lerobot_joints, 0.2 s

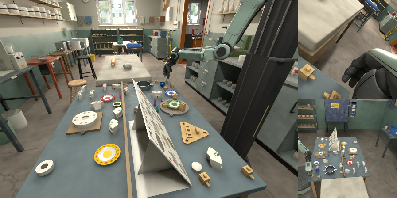R joints 51 10 79 -26 -61 46, 378 -469 76, 0 0 -100, 0 -100 0, 42, tips 19 26 149, 31 86 150, 9 87 150, -13 48 79. Torso joints 834. Base. Camera 794 705 501, -17 -86 -48, -98 20 -1
{"j1.pos": 51.0, "j2.pos": 9.6, "j3.pos": 78.7, "j4.pos": -25.9, "j5.pos": -60.8, "j6.pos": 46.4, "grip.pos": 37, "thumb_x.pos": 19.4, "thumb_y.pos": 25.6, "thumb_z.pos": 148.7, "index_x.pos": 31.1, "index_y.pos": 86.5, "index_z.pos": 150.0, "middle_x.pos": 8.6, "middle_y.pos": 87.2, "middle_z.pos": 149.8, "ring_x.pos": -13.3, "ring_y.pos": 48.4, "ring_z.pos": 79.3, "t1.pos": 833.8, "forward.pos": 0.0, "left.pos": 0.0, "turn_left.pos": 0.0}

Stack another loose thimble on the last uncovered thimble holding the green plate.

{"j1.pos": 50.8, "j2.pos": 10.5, "j3.pos": 72.9, "j4.pos": -27.4, "j5.pos": -56.4, "j6.pos": 49.3, "grip.pos": 29, "thumb_x.pos": 20.4, "thumb_y.pos": 33.6, "thumb_z.pos": 147.7, "index_x.pos": 30.1, "index_y.pos": 82.5, "index_z.pos": 149.0, "middle_x.pos": 7.6, "middle_y.pos": 83.2, "middle_z.pos": 148.8, "ring_x.pos": -13.3, "ring_y.pos": 48.4, "ring_z.pos": 77.3, "t1.pos": 833.8, "forward.pos": 0.0, "left.pos": 0.0, "turn_left.pos": 0.0}
